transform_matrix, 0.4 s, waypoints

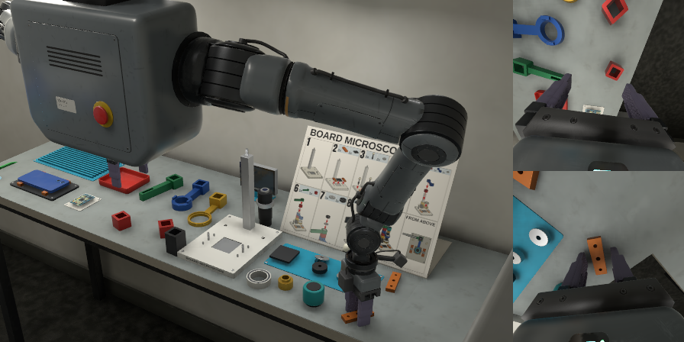R 256 -403 9, 0 0 -100, -59 -81 0, 44. L 315 326 139, 0 0 -100, -100 3 0, 94. Base. Camera -789 -844 914, 74 50 -44, 55 -83 -2
right matrix: 0.808 -0.590 -0.001 0.256 -0.590 -0.808 0.005 -0.403 -0.003 -0.003 -1.000 0.009; gripper: 0.044
left matrix: -0.027 -1.000 0.002 0.315 -1.000 0.027 -0.002 0.326 0.002 -0.002 -1.000 0.139; gripper: 0.094
base: 0.000 0.000 0.000

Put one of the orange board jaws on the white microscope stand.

right matrix: 0.807 -0.590 0.000 0.257 -0.590 -0.807 -0.005 -0.404 0.003 0.005 -1.000 0.009; gripper: 0.011
left matrix: -0.027 -1.000 0.001 0.315 -1.000 0.027 -0.002 0.326 0.002 -0.001 -1.000 0.139
